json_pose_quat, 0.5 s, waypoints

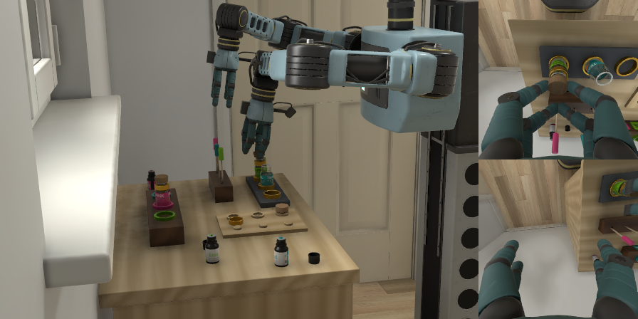R 468 -233 201, 17 -1 -99, 9 100 0, 112, tips 19 -66 131, 19 66 131, -19 66 131, -19 -66 131. L 415 -57 93, 20 -2 -98, -1 100 -2, 21, tips 18 18 130, 19 -20 131, -19 -5 126, -19 5 126. Base. Camera 684 1572 522, -14 -95 -26, -99 15 -3
{"right": {"position": [0.468, -0.233, 0.201], "rotation": [0.085, 0.043, 0.995, -0.003], "gripper": 0.112, "thumb": [0.019, -0.066, 0.131], "index": [0.019, 0.066, 0.131], "middle": [-0.019, 0.066, 0.131], "ring": [-0.019, -0.066, 0.131]}, "left": {"position": [0.415, -0.057, 0.093], "rotation": [0.103, -0.005, 0.995, -0.010], "gripper": 0.021, "thumb": [0.018, 0.018, 0.130], "index": [0.019, -0.020, 0.131], "middle": [-0.019, -0.005, 0.126], "ring": [-0.019, 0.005, 0.126]}, "base": [0.000, 0.000, 0.000]}

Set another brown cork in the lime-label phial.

{"right": {"position": [0.468, -0.234, 0.201], "rotation": [0.086, 0.042, 0.995, -0.004]}, "left": {"position": [0.409, -0.058, 0.091], "rotation": [0.189, -0.004, 0.982, -0.008], "gripper": 0.007, "thumb": [0.018, -0.011, 0.116], "index": [0.019, 0.024, 0.102], "middle": [-0.019, 0.022, 0.106], "ring": [-0.019, -0.022, 0.106]}}
